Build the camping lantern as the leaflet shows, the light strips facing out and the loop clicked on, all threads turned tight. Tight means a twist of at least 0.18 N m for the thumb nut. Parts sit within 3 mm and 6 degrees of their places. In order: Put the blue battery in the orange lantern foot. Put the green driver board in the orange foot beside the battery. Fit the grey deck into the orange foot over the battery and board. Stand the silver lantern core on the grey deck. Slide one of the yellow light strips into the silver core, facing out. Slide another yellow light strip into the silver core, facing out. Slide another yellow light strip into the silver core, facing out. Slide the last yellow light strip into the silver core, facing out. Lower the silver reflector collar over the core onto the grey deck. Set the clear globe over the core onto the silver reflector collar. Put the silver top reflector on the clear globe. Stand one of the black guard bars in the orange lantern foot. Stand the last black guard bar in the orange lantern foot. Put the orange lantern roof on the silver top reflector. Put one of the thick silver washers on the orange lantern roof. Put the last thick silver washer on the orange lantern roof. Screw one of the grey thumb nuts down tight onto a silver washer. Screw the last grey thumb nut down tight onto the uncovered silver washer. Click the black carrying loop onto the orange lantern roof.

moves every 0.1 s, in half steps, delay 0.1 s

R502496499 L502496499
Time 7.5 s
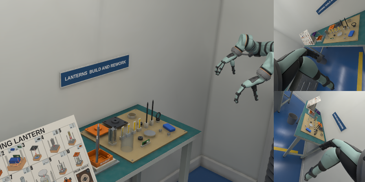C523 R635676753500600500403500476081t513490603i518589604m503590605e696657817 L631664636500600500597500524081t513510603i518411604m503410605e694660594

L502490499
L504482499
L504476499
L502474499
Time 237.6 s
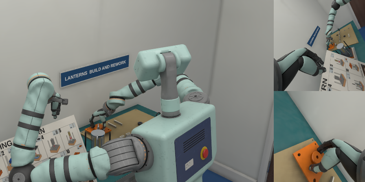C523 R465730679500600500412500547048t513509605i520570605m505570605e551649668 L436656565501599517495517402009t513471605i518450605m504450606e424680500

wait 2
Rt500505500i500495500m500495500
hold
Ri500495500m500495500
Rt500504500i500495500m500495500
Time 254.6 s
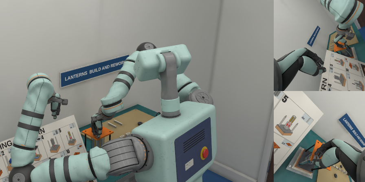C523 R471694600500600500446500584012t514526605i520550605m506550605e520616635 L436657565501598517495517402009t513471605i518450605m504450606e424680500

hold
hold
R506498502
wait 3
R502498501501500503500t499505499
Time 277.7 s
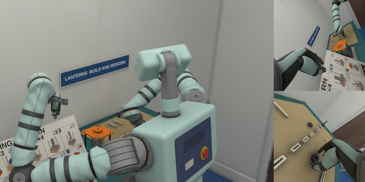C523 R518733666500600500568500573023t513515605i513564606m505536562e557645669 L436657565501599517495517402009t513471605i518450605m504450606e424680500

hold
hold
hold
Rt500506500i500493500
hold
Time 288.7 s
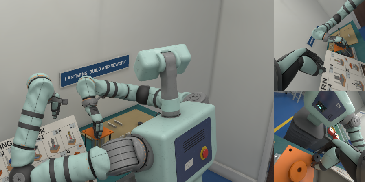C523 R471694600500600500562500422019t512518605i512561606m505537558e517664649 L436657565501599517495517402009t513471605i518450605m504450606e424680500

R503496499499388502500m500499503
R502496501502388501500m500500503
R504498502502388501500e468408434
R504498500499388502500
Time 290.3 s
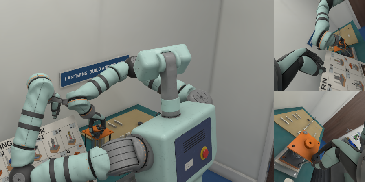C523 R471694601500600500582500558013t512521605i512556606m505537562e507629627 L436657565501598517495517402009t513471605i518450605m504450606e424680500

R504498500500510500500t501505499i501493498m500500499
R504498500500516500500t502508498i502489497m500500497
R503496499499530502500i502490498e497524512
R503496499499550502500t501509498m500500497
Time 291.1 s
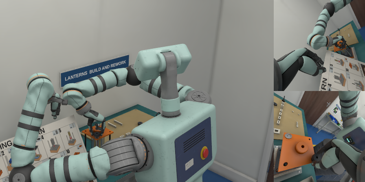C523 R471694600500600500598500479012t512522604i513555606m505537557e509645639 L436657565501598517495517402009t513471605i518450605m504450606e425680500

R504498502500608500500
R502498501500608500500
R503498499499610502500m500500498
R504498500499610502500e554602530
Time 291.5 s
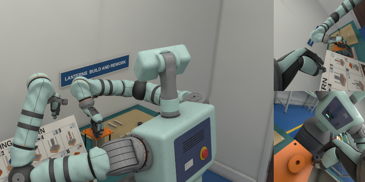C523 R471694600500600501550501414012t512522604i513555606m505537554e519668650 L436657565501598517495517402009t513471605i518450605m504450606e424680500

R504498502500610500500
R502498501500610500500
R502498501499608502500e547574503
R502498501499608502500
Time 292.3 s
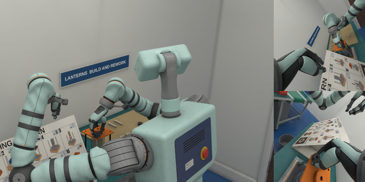C523 R471694600500600500418500443012t513522604i513555606m505537553e534693653 L436657565501598517495517402009t513471605i518450605m504450606e424680500

hold
hold
R503498499500492500500t501506499i500492498m500501500
R503498499500484500500t500502500i500497500m500501500
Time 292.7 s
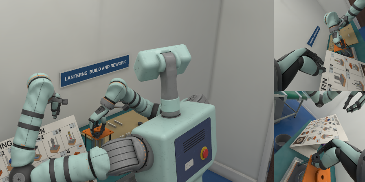C523 R471694601500600500416500446012t513522604i513555606m505537553e535693652 L436657565501599517495517402009t513471605i518450605m504450606e424680500

R503496499502470501500t500499500i500501500m500499500
R503498499502452501500t500499500i501501500m500499500
R502498501501424498500t500498500i501502500
R504498500501402498500t500498500i501503500
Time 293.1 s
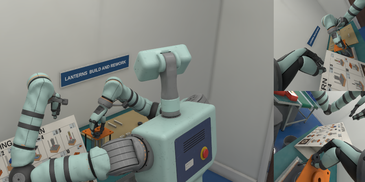C523 R471694601500600501444501417015t514520605i513558606m505537553e533690653 L436657565501599517495517402009t513471605i518450605m504450606e424680500

R503498499500392500500t499496500i500506500m500500502e463446499
R503496499500388500500t499498500i499504499m500500505
R503496499498388499500i499502499
R503496499497390501500i500499499m500500505
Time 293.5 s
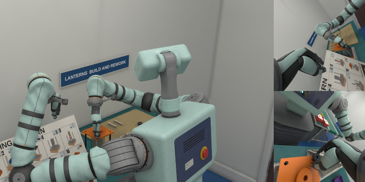C523 R471695600501600501524500403019t513517605i513562606m505537557e523675652 L436657565501599517495517402009t513471605i518450605m504450606e424680500

R503496499499390502500i500499500m500500505
R504496500501390503500
R504496500499390502500
R502496501500388500500
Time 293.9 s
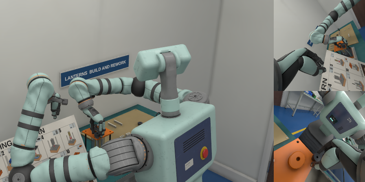C523 R471694600500600500583500445019t513517605i513561606m505536562e514658646 L436657565501599517495517402009t513471605i518450605m504450606e424680500

R502496501500388500500e466412433
R504498502499390502500
R504498500499390502500
R504496502500396500500
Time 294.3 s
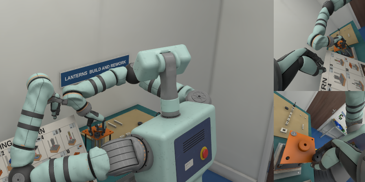C523 R471694601500600500593500536019t513517605i513561606m505537562e507634630 L436657565501599517495517402009t513471605i518450605m504450606e424680500

R504498500500436500500
R504498500500478500500
hold
hold
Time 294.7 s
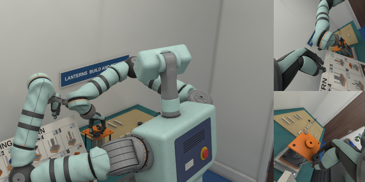C523 R471694601501600500579499561019t513517605i513561606m505537562e507629628 L436657565501599517495517402009t513471605i518450605m504450606e424680500

R503498499499506502500t500503500i500496500
R503496499500512500500t500506500i500494500
R504496500500512500500i500494500
R504498500500508500500t500505500i500494500
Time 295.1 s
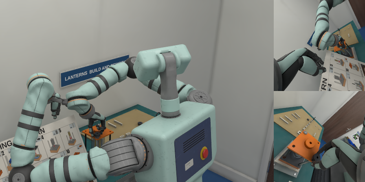C523 R471694601500600500583500556013t513521605i513557606m505537562e507630628 L436657565501598517495517402009t513471605i518450605m504450606e424680500

R502498501500510500500t500502499i500497499
R502498501500514500500t500506498i500493498m500500499
R504498500499530502500t501509498i501491497m500500497
R504498500499550502500
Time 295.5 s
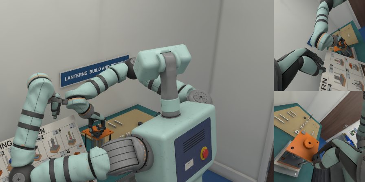C523 R471694601500600500588500548012t512522604i513556606m505537561e507631628 L436657565501598517495517402009t513471605i518450605m504450606e424680500

R503498499500576500500m500500497
R503498499500598500500m500500497e508572547
R503498499500606500500i501491498
R504498502500606500500m500500497
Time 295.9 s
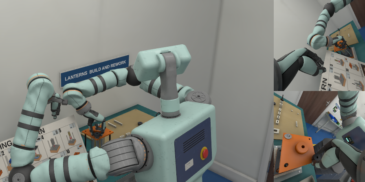C523 R471694600500600500597500477011t512522605i513556605m506537557e509646639 L436657565501598517495517402009t513471605i518450605m504450606e424680500

R504498500500608500500e539604556
R503498499500608500500
R503498499500608500500m500500498
R502498501500608500500e553600529
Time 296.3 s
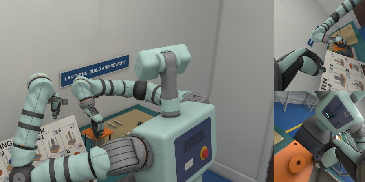C523 R471694600499600501550501413011t512522605i513556606m506537555e519668650 L436656565501598517495517402009t513471605i518450605m504450606e424680500

R502498501498610499500
R502498501498610499500m500501499
R502498501500608500500
R502498501500608500500e538558497
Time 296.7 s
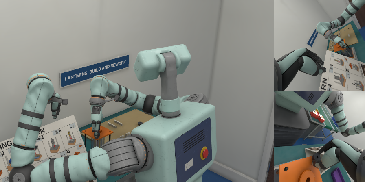C523 R471694600500600501469501405012t512523605i513556606m506537553e531686654 L436656565501598517495517402009t513471605i518450605m504450606e424680500

R502498501498608499500
R502498501498600499500
R502498501500562500500
hold
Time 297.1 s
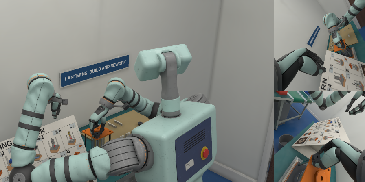C523 R471694601500600500416500446012t513522605i513556606m506538553e535692653 L436656565501598517495517402009t513471605i518450605m504450606e424680500

R503498499500502500500
hold
Rt501506498i501493498
R502498501500492500500t500502500i500498500
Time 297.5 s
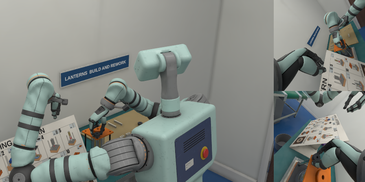C523 R471694600500600500416500446012t513522605i513556606m506538553e535692653 L436657565501598517495517402009t513471605i518450605m504450606e424680500

R502498501500484500500t500499500i500501500
R502498501500470500500t500499500i500502500
R503498499500452500500t499498500i500502500
R503498499500424500500t500498500i500502500
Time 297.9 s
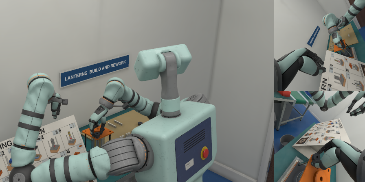C523 R471695601500600500431500428015t513520605i513558606m506538553e534691653 L436657565501599517495517402009t513471605i518450605m504450606e424680500

R503498499500402500500t500496500i500503500e471464501
R503496499500392500500t500497500i500503500
R503496499500390500500t500499500m500499504
R503496499500390500500m500500505
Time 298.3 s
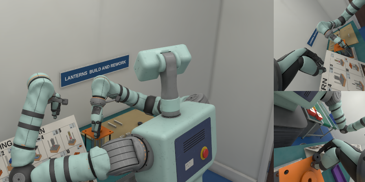C523 R471695601501600500503500400019t513517605i513561606m506537554e526680653 L436657565501599517495517402009t513471605i518450605m504450606e424680500

R504496500500390500500m500500505e443412475
R504496500499390502500m500500505
R503496499499390502500i500499500m500499504
R503496499499390502500m500499503
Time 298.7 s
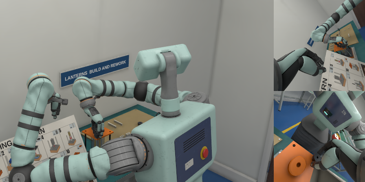C523 R471695600500600500576500436019t513518605i513561606m506537560e514659646 L436657565501599517495517402009t513471605i518450605m504450606e424680500

R502496501499390502500
R504498502501388503500
R504496502502388501500
R504496502500390500500
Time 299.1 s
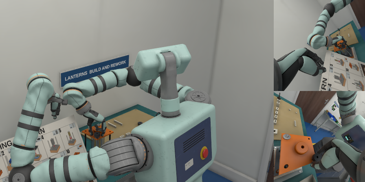C523 R471694601500600500599500514018t513518605i513560606m506536562e507637633 L436657565501599517495517402009t513471605i518450605m504450606e424680500

R504498500500398500500e497446462
R504498500500436500500
R504498502500478500500
hold
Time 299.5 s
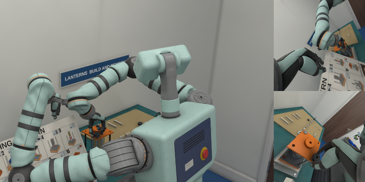C523 R471694601500600500580500560018t513518605i513560606m506536562e507629628 L436657565501599517495517402009t513471605i518450605m504450606e424680500

R502498501500500500500
hold
hold
R504498500500506500500t500504500i500496500
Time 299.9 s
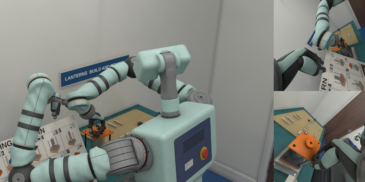C523 R471694601500600501580499560018t513518605i513560606m506536562e507629627 L436657565501598517495517402009t513471605i518450605m504450606e424680500

R504498500500512500500t500506500i500493500
R503498499499512502500
R502498501499508502500t500501500i501493500
R504496502500508500500t500503499i500495499
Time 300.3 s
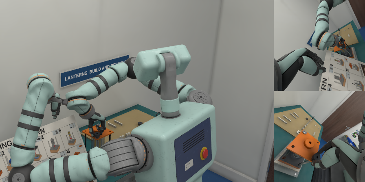C523 R471695601500600500584500554013t513521605i513556606m506536562e507630628 L436657565501598517495517402009t513471605i518450605m504450606e424680500

R504496500500514500500t501508498i501491497m500500499
R503498499500532500500t501510498i501491497m500500497
R503498499500550500500t501510498
R503498499500576500500m500500497e503554534
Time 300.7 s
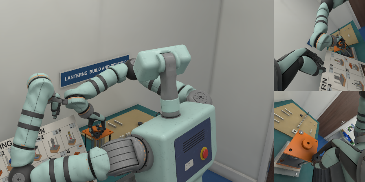C523 R471695601500600500595500532012t512521605i513555606m506536559e507634630 L436657565501598517495517402009t513471605i518450605m504450606e424680500

R503498499499596502500m500500497
R504498502499604502500
R504498502500608500500
R503498499500608500500m500500497
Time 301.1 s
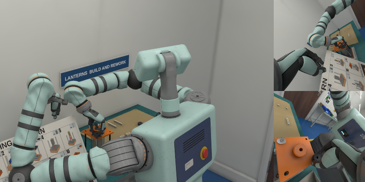C523 R471695601499600500590501457011t512522605i513555606m506536557e512652643 L436657565501598517495517402009t513471605i518450605m504450606e424680500

R503498499500608500500e545606548
R502498501500608500500
R502498501498608499500
R502498501498608499500t502508498m500501499e555590519
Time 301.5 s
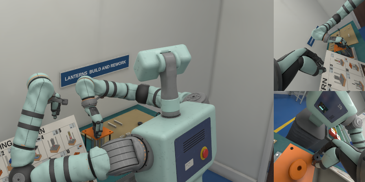C523 R471695600500600501530501404011t512522605i513556606m506536554e522674652 L436657565501598517495517402009t513471605i518450605m504450606e424680500

R502498501500608500500
R503498499500608500500
R503498499500606500500e539558501
R502498501502606501500
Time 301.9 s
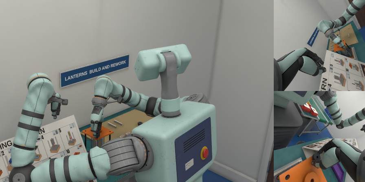C523 R471695601501600500450501413011t513523604i513556606m506537553e533689653 L436657565501598517495517402009t513471605i518450605m504450606e424680500

R502498501499600502500
R503498499499562502500
hold
R502496501500502500500
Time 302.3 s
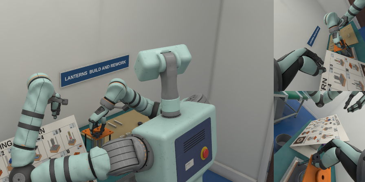C523 R471695601500600500416500446012t513522604i513556606m506537553e535692653 L436656565501598517495517402009t513471605i518450605m504450606e424680500

hold
Rt501506499i501492498
R504498500500494500500t500502500i500497500
R504498500500484500500t500499500i500501500
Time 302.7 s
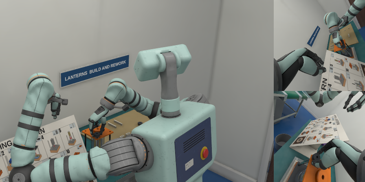C523 R471695601500600500417500445012t513522605i513556606m506537553e535692654 L436657565501598517495517402009t513471605i518450605m504450606e424680500

R502498501500468500500t500499500i500501500
R502498501500452500500t500498500i500502500
R504498500500426500500t500497500i500502500
R505496498500402500500t500496500i501504500e470464498
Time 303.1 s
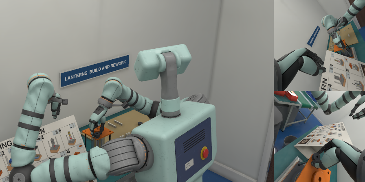C523 R471695601500600500443500417016t513520605i512559606m506537553e534689654 L436657565501599517495517402009t513471605i518450605m504450606e424680500

R503496499500392500500t500498500
R503498499500392500500m500500502
R503496499500392500500m500500505
R503496499500390500500i499499500m500499506e441412475
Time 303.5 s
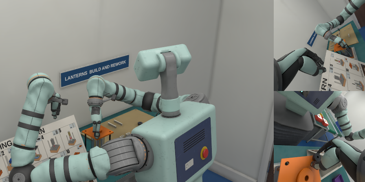C523 R471695601501600500523500403019t513518605i513562606m506537555e524674653 L436657565501599517495517402009t513471605i518450605m504450606e424680500

R503496499499390502500t499500500i499499499m499499506
R503496499499390502500
R503496499499390502500m500500503
R503496499499390502500
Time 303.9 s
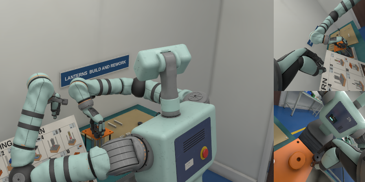C523 R471695601500600500588500452018t513518605i513561605m505536561e512653643 L436657565501599517495517402009t513471605i518450605m504450606e424680500

R504496502501390503500
R504498502501390503500
R504498502500390500500
R504498502500398500500e495448461
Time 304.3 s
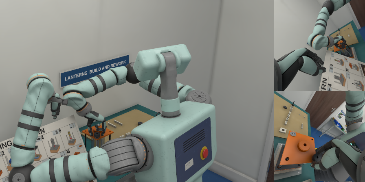C523 R471695601500600500594500533018t513518605i512561605m506536562e507634630 L436657565501599517495517402009t513471605i518450605m504450606e424680500

R504496500500436500500
hold
R502498501500498500500
hold
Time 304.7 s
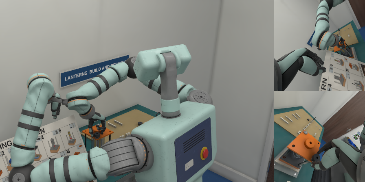C523 R471695601500600500581500558018t513518605i512561605m506536562e507630628 L436657565501599517495517402009t513471605i518450605m504450606e424680500

R503498499500502500500t500504500i500498500
R504496500500508500500t500506500i500496500
R504496500500512500500i500496500
R504498502499510502500t500501500i500496500
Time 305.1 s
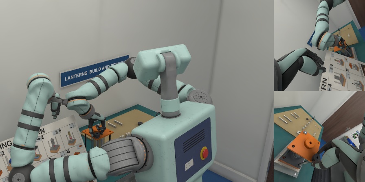C523 R471695601501600500584499555014t512521605i513559605m506536562e507630628 L436657565501598517495517402009t513471605i518450605m504450606e424680500

R504498502499506502500i500496500
R504498500500508500500i500495500
R504498500500516500500t501505499i501498500
R502498501500532500500t501510498i501495499m500500498
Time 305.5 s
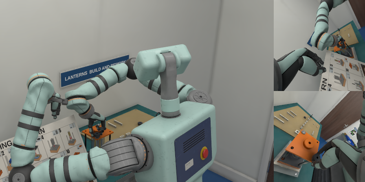C523 R471695601500600500587500549013t512520605i512556606m506536562e507631629 L436657565501598517495517402009t513471605i518450605m504450606e424680500

R502498501500550500500t501511497i501494498m500500497
R503498499500574500500t502511498i501492498
R504498500500596500500m500500497e513574551
R504498500500604500500t502509498m500500497
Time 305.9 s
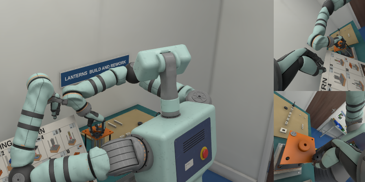C523 R471695600500600500600500494011t512523605i513556605m506536559e508642636 L436657565501598517495517402009t513471605i518450605m504450606e424680500

R504498502500606500500i501491498
R504498500500606500500m500500497
R504498500500606500500
R503498499500608500500e551602539
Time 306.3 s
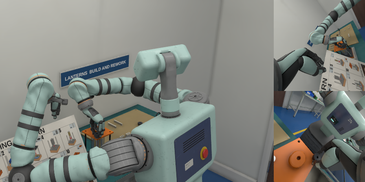C523 R471695601500600500565500424011t512523605i513556606m506536555e517663649 L436657565501598517495517402009t513471605i518450605m504450606e424680500

R503498499500608500500m500500498
R502498501500606500500
R502498501500606500500e552580511
R502498501500608500500t502509498m500501499
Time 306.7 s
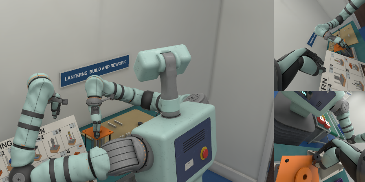C523 R471695601500600501488501401011t512523604i513556606m506536554e528682654 L436656565501598517495517402009t513471605i518450605m504450606e424680500

R502498501500608500500
R502498501500606500500
R502498501499598502500e517528496
R503498499499560502500
